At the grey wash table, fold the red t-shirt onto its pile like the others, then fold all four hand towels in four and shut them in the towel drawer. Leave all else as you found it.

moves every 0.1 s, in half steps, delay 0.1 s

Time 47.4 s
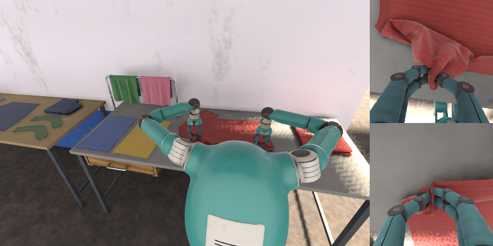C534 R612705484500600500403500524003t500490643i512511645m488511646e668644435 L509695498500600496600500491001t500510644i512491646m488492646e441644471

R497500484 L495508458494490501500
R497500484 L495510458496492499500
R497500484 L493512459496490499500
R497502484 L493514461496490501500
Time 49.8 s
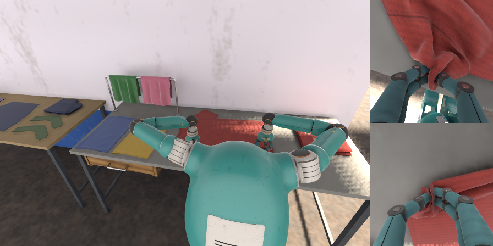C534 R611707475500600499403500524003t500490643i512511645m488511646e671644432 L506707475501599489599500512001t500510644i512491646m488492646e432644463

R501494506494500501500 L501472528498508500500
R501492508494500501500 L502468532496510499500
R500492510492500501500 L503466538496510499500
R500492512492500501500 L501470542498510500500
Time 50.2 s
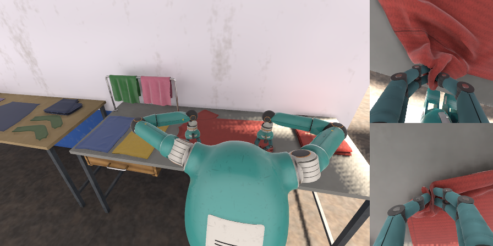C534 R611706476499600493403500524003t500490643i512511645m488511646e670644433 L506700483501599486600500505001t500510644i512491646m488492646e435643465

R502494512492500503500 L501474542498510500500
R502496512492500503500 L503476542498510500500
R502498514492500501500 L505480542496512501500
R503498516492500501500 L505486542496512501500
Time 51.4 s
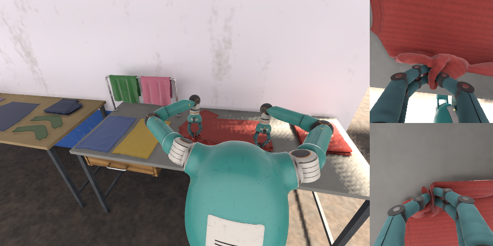C534 R613705487493596472403500524003t500490643i512511645m488510646e659646443 L510695510496598478599500484001t500509644i512491646m488492646e453645479

R504512522488500502500 L509522541496508501500
R506508521488500502500 L509520539498508500500
R505510517490498502500 L506520533498506500500e531502515
R502508514492498501500 L506518525498504500500e524494510
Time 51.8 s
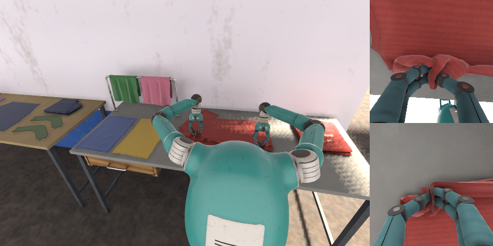C534 R614708491491592462403500524003t500490644i512511645m488510646e653649448 L512700520495597475597500478001t500509644i512491646m488492646e460647483

R502506512494500501500t500509496 L505514519e520494509
R501504508 L502510514500502500500
R501504504498500500500 L501508508
L501502504
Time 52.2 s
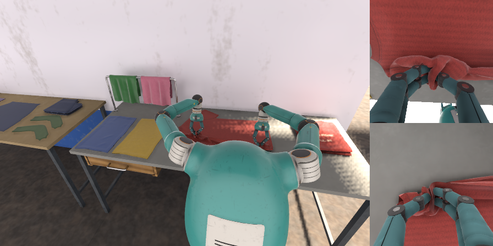C534 R614709493490591459403500524003t500490643i512511645m488510646e650649450 L513703523494596474597500476001t500509644i512491646m488492646e464646485

L500500502
R500500500
hold
hold
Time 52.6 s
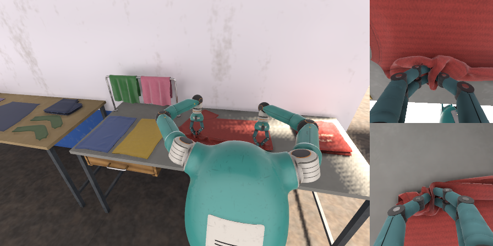C534 R614709493490591459403500524003t500490643i512511645m488510646e650649450 L513703523494597475597500476001t500509644i512491646m488492646e464646485

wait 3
R502502500498500500500 L501504504500502500500
R504504499496500501500 L502508512500504500500
R504508501494500503500 L505514519500506498500
R504508501492500503500 L507518527502508498500
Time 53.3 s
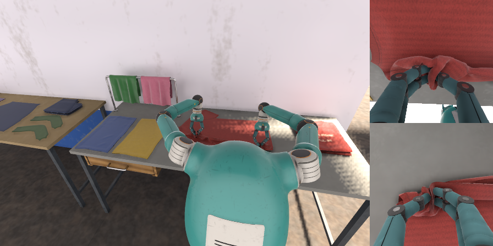C534 R614710493489589456403500524003t500490643i512511645m488510646e649650450 L514705526494596474596499474001t500509644i512491646m488492646e466647485

R506510501490500502500 L505522530502510498500
R508510501490500502500 L507522529502510498500
R506510501490500502500 L507522531502510498500
R506510499492500501500 L507520529502508498500
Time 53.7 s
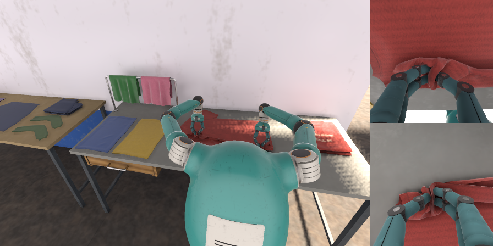C534 R616712493488586450403500524003t500490643i512511645m488511646e645652452 L516709532494597476594497466001t500509644i512491646m488492646e473649487

R504508499494500501500 L504516522502506498500
R504506499496500501500 L502510514502504498500
L499504506500502500500
R502502500 L498502502
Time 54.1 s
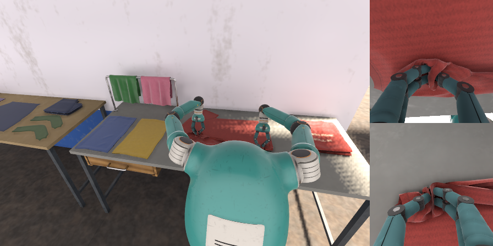C534 R616713493487584447403500524003t500491643i512511646m488510646e643653453 L516712536495597476593496463001t500509644i512491646m488492646e477650488

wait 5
Lt500492497i500506498m500505498
Lt500499500i500500499m500499500
Rt500505498i500494498m500495498 Lt500504501i500496501m500496501
Rt500500501i500499500m500499500 L500500502t500504501i500495501m500495501
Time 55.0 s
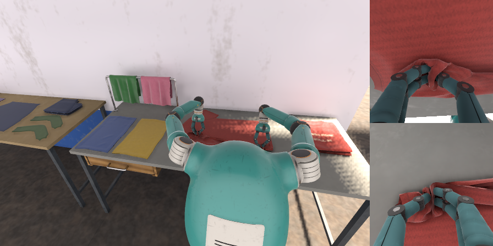C534 R616713493487584447403500524003t500490644i512511646m488511646e643653453 L516712536494597476593496463004t500512645i512490646m488490646e477650488

Rt500496502i500502501m500502501 Lt500504500
Rt500492502i500505501m500506501 Lt500505500i500495500m500495500
R500500500t500492501i500506501m500507501 Lt500505500
Rt500495500 Lt500502500
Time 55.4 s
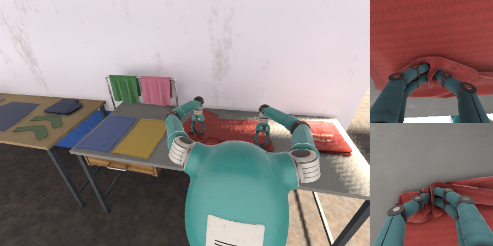C534 R617713493487584447403500524014t500484646i512515647m488514646e643653453 L516712536494597476593497463015t500517646i512485646m488485646e477650488

Ri500501500m500505501
Rt500495500i500503500m500507501 Lt500502500i500496500m500496500
R500500502m500507500 L500498500
R500498502t500495500
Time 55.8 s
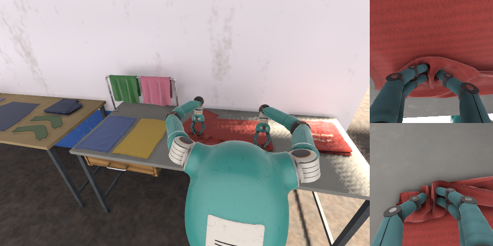C534 R617713493487584447403500524023t500479645i512519647m488521647e643653453 L516712536494597476593497463020t500519646i512482646m488482646e477650488

hold
Rt500496500i500504500m500503500 Lt500504500i500496500m500496500
Rt500498500m500501500
Rt500499500 L500498502
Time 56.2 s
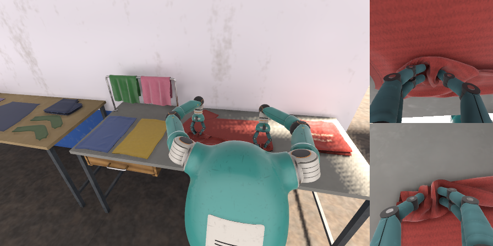C534 R617712493487584447403500524030t500475645i512522647m488524647e643653453 L516712536494597476593497463027t500523646i512479646m488478646e477650488

Rm500499500
Rt500497500i500504499m500502500 Lt500504500i500496500m500496500
R500498502
Rt500496500i500504500m500504500 Lt500504500i500496500
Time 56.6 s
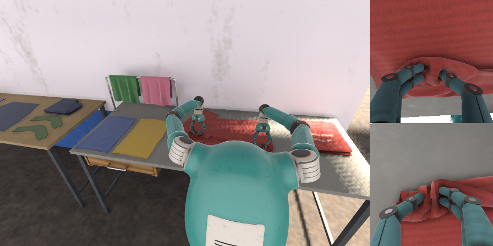C534 R617712494487584447403500524034t500474645i512525646m488525647e643653453 L516711536494597476593497463034t500526646i512475646m488475646e477650488

R500498502t500496500i500504500m500505500 L502498500t500504500i500495500m500496500
R500498502t500496500i500504500 Lt500504500
R500496502502500500500t500495500i500506500m500506500 L500496502504498499500t500505500i500494500m500494500
R500494500506500499500i500504500m500504500 L500494502506496499500i500496500m500496500
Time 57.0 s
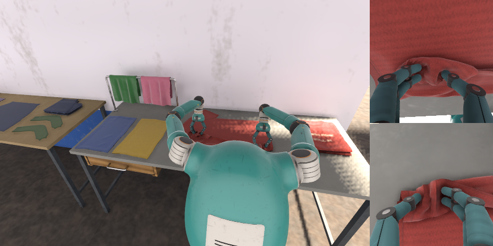C534 R617712494487584447403500524042t500470645i512529646m488529647e643653453 L517711536494597476593497463042t500530646i512471646m488471646e477650488

R500488502510500498500t500494500i500506500m500506500 L498488500508494499500t500506500i500494500m500494500
R500486502511500496500t500496500i500504500m500504500 L498484500510492498500t500504500i500496500m500496500
R501480504511500496500t500494500i500506500m500506500 L500482500510492500500t500506500i500494500m500494500
R501478504510500498500t500496500i500504500m500504500 L500480500510492500500t500503500i500496500m500496500
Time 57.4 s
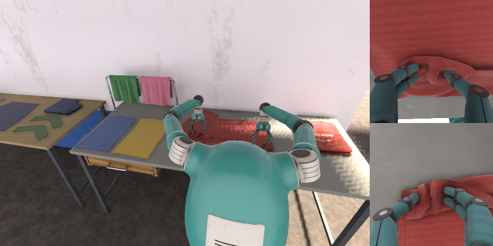C534 R617709495489589455403501524054t500464645i512535646m488535647e647650451 L516708537496599484595499469054t500536646i512465646m488465646e472648487

R501476504510500498500t500494500i500506500m500506500 L500476500510492498500t500506500i500494500m500493500
R503476504512500498500t500496500i500504500m500504500e521476490 L500476500510492498500t500504500i500496500m500496500
R501474506514500498500t500495500i500505500m500505500 L500476502510492498500t500506500i500495500m500495500
R501474506515500495500m500504500 L500474502512494498500i500496500
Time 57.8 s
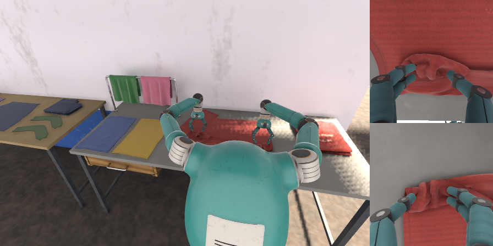C534 R617703496491592463403500524065t500458645i512541647m488540647e652645449 L517703537498600491597500475065t500542646i512460646m488459647e467646486

R503472506519500495500t500497500i500503500 L500474500514498498500m500497500
R503472508524500496500i500502500m500502500 L498472500514500498500i500498500m500498500
R504470510523500494500 L496470501513500496500
R504468511523500494500t500499500m500501500 L496468501515500495500t500501500i500498500m500498500
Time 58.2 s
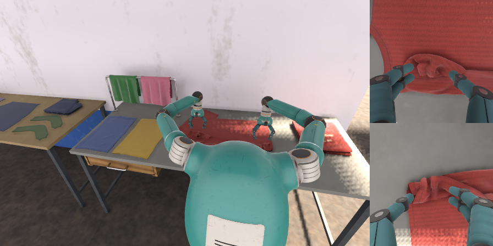C534 R618697498495598479403500524071t500455645i512543647m488543647e657641445 L516696537500600502597500475070t500544646i512457646m488457647e462642484

R506464513523500494500i500501500m500501500 L496470501516500497500i500499500
R508464513523500494500t500499500m500502500 L496468501514500498500t500501500i500499500
R509464515523500494500t500499500i500501500 L496464501513500496500t500501500i500499500
R507462517524500496500i500501500m500501500 L494462503513500496500
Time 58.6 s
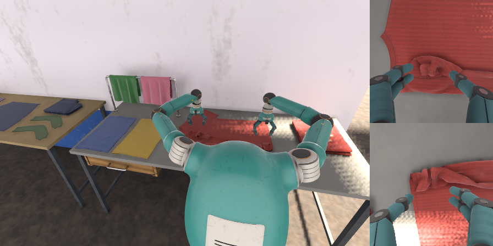C534 R619690501499600495403500524072t500455645i512544647m488544647e661636442 L516690538502599512597501476072t500545646i512456646m488456647e456639481

R507462517522500496500 L494464503513500496500
R509466515519500495500t500499500i500501500 L494468501511500496500t500501500i500499500m500499500
R506472513515500495500i500501500 L496472501510500498500
R506476511511500496500 L498478500508500499500
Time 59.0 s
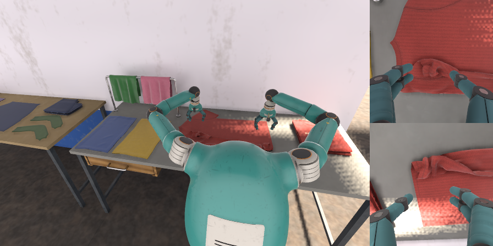C534 R621682505503599512403500524074t500454645i512545647m488545647e664633439 L514682538506597523597500475074t500546646i512455646m488455647e452636479

R503484508508500499500 L496486501506500499500
R501490504506500499500 L498492500
hold
hold
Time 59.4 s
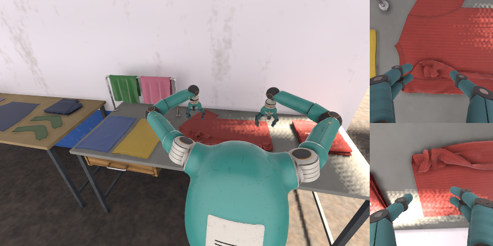C534 R622679507504599517403500524074t500454645i512545647m488545647e664632438 L514679538506597525597500475074t500546646i512455646m488455647e451635478

hold
R500502498
R499502496 L500502498t500499500i500501500m500501500
R499504494e505494493 L499504494502500500500
R498508490502500500500t500501500i500499500 L499506492
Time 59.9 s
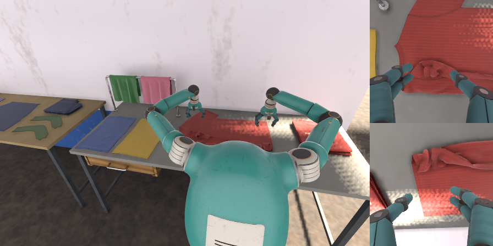C534 R622680506504599517403500524074t500454645i512545647m488545647e665631438 L514680538506597525597500475074t500546646i512455646m488455647e451635478

R497510484t500505500i500497500m500497500 L498510490t500496500i500503500m500503500
R497514480502500500500t500503500 L498512488t500498500i500502500m500502500
R496512478t500504500i500496500m500496500 L498512488502500500500t500497500i500503500m500503500
R496514476504500499500t500502500 L500516486i500503500m500503500
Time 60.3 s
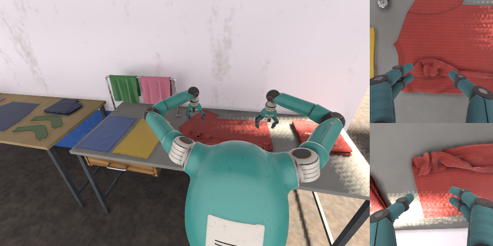C534 R621682502505598518403500524069t500457645i512543647m488543647e667632435 L514682536506596526597500475069t500544646i512457646m488457647e449636477

R495518472504500499500t500504500i500497500m500497500 L499520482502500500500t500496499i500503500m500503500
R495522470504500499500i500497500m500497500 L497520480502500500500t500497500i500503500m500503500
R493522469504500499500t500504500i500497500m500497500 L497522480502500500500t500497500
R492526467504500499500i500497500m500497500 L499526480502500500500t500493500i500506500m500506500
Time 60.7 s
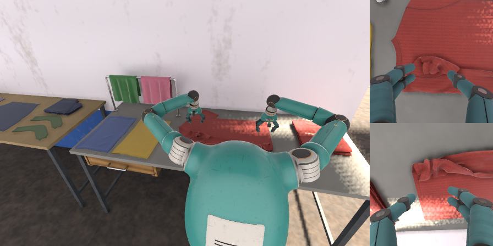C534 R620686496505597522403500524062t500460645i512539647m488539647e671634432 L513686532507596528597500475063t500540645i512460646m488460647e446637475

R494528467506500499500t500503500 L498528478504500499500t500499500i500501500m500501500
R494528467506500499500t500507499i500495499m500494499 L496528478t500495500i500504500m500504500
R495528470506500499500t500501500i500499500m500499500 L497528480502500500500t500498500i500503500m500503500
R493528473506500499500t500504500i500496500m500496500 L499528482504500497500t500497500i500502500
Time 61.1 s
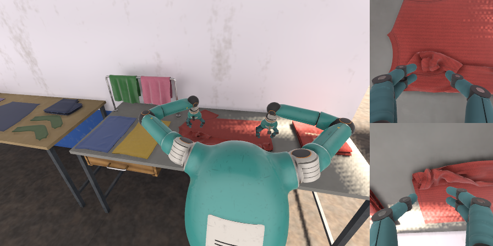C534 R619692489506596526403500524053t500466645i512536646m488535646e674636428 L513692527507595530597501476055t500536646i512464647m488464647e443639472

R494528475506500497500 L497528484t500492498i500506499m500506499
R496528478506500497500i500498500m500498500 L498528486502500500500t500495500i500505500m500505500
R497528480506500499500t500507499i500495499m500495499 L498528486502500500500i500505500m500505500
R497528482506500499500t500504500i500495500m500495500 L498528488504500499500i500501500m500501500
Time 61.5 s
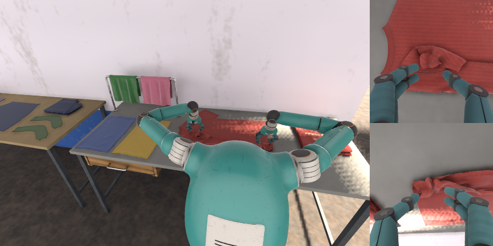C534 R617699483508595531403500524046t500469645i512533646m488533646e676639425 L512699523508594532597500476043t500530645i512469646m488470646e440641471

R497530484 L498530488t500494499i500504499m500504499
R496532489t500501501i500496501m500496501e502508500 L498530490t500499500i500501500m500501500
R496532490t500503500i500499500m500498500 L497532492t500496499i500504500m500504500e498504498
R498532490t500507498i500496499m500496499 L497534492t500500501i500502501m500502501
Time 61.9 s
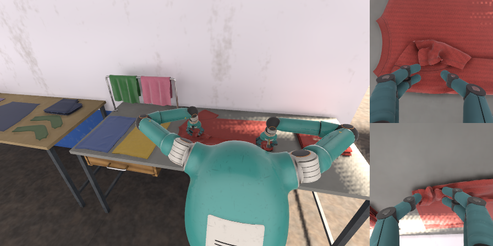C534 R617705481508594533403500524039t500472645i512528647m488528647e676642425 L512705521508594533597500476038t500527645i512472646m488472646e439643470

R498530490t500501500i500499500m500499500 L499528494t500498500i500501500m500501500
R497526492t500503500i500496500m500496500 L499526494t500494499i500504499m500504499
R500518498t500499501i500500501m500500501 L500516498t500501500i500501500m500501500
R501510504t500498500i500499500 L501512504
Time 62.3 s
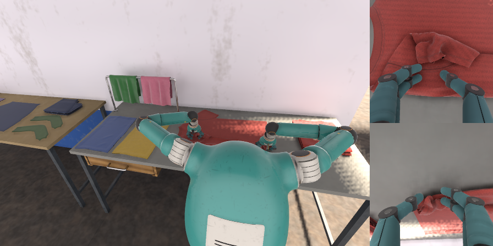C534 R616711479508594532403500524032t500476645i512525646m488525646e676645425 L511711520508594533597500476031t500523645i512475646m488475646e439645469

R504504513m500501500 L503508516
R506504523t500498500 L506504525
R507502529 L507502529
R507500529i500501500 L507502531
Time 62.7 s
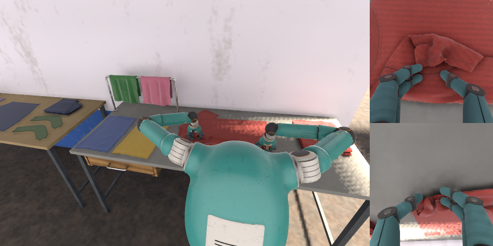C534 R617712483508594532403500524034t500474645i512525646m488526647e675645426 L512713524508594533597500476035t500527645i512474646m488474646e441647471

R507500527 L507500531
R506500525t500499500m500501500 L507498529t500501500i500499500m500499500
R506500523 L509498527
R506500525t500498500i500501500 L507500529
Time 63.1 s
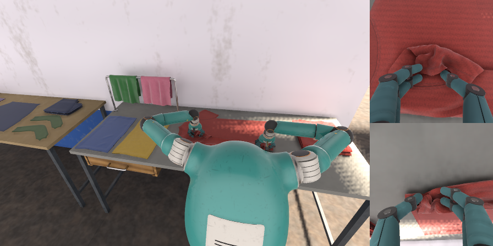C534 R619713489508594532403500524035t500473645i512526646m488526647e674646428 L514713531508594533597500476036t500527645i512474646m488474646e445648474

R506500525 L507502529
R506500523502500500500i500501500m500501500 L507500527t500501500i500499500m500499500
R506500521 L506500525
R505500519 L506500523
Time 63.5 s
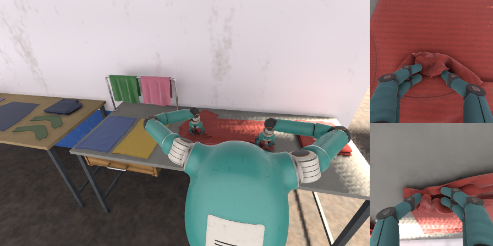C534 R620713494508594533403500524038t500472645i512527646m488527647e673646429 L516713537508594533597500476038t500528645i512473646m488473646e449649477

R503500518 L505500519
R503500518i500501500 L503500518m500499500
R504500513 L503500516
R504500511 L504500513
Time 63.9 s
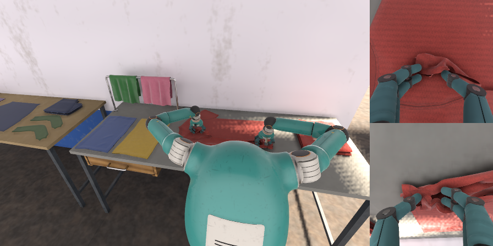C534 R621713498508594533403500524038t500472645i512527646m488527647e672647430 L517713541508594533597500476039t500528645i512473646m488473646e451650478

R504500510 L504500511
R501500508 L502500510
R501500504 L501500508
R500500502
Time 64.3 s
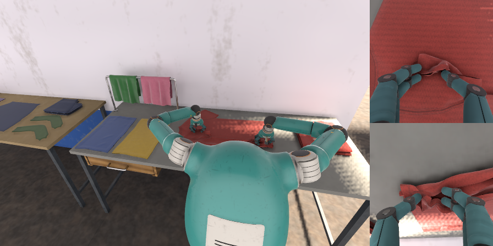C534 R621713500508594533403500524039t500472645i512528646m488527647e671647431 L517713544508594533597500476039t500528645i512473646m488472646e453651479

hold
hold
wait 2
R500500500498500500500t500499500m500501500 L500500502t500501500i500499500
R500502500496500501500t500498500i500501500m500502500 L501500506t500502500i500498500m500499500
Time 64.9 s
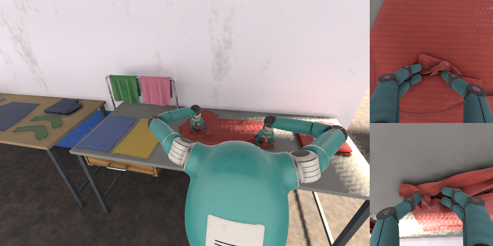C534 R621713500508594532403500524039t500471645i512528646m488528647e671647431 L518713544508594533597500476039t500529645i512472646m488472646e453651479

R502502502494500501500 L502500510502500500500
R502502502490500504500t500497500i500503500m500503500 L503502516504500499500t500503500i500497500m500497500
R502504500487500504500 L503502520506500499500
R502504500484500503500t500497500i500504500m500503500 L504502522506500499500t500503500i500497500m500496500
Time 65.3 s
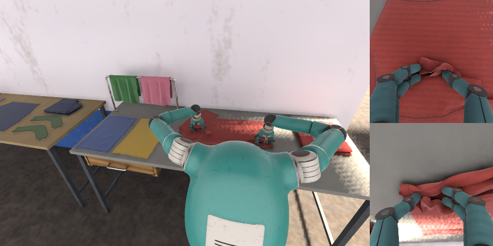C534 R622713500506596526403500524044t500469645i512530646m488530647e670647432 L518713547509593536597500476044t500531645i512470646m488470646e454651480

R502504500482500503500t500497500 L504502524506500499500
R502504498483500505500t500497501m500502500 L504502526506500499500t500502500i500497500m500497500
R501502496487500504500t500497501 L504502524508500499500i500498500
R501502494488500502500 L504500522508500497500t500502500i500498500
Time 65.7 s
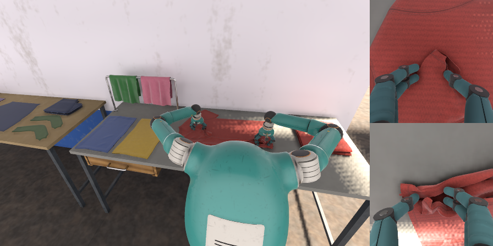C534 R622714499503599514403500524049t500466646i512532646m488532647e668647435 L519713553510591540597501476049t500534645i512467646m488467646e456652481

R498502490490500502500m500501500 L504500522510500496500
R497502484492500501500t500501500e500492500 L504500522510500498500m500499500
R498502478492500501500 L504502522510500498500i500499500
R498500476492500503500 L504500522510500498500t500501500m500498500
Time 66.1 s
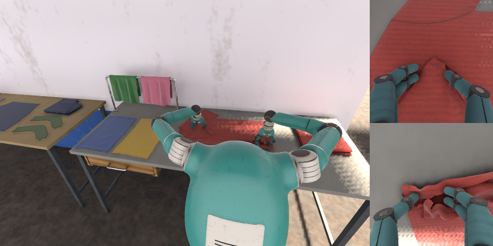C534 R622714495502600506403500524050t500466646i512533646m488533647e668646435 L520713559512587547597500476052t500535645i512466646m488466646e457653481

R495502472492500503500 L505502519510500498500i500499500
R495500470492500501500 L505500519510500496500t500501500i500499500
R495502472494500501500 L503500516510500496500
R494500479494500501500 L500500512508500499500
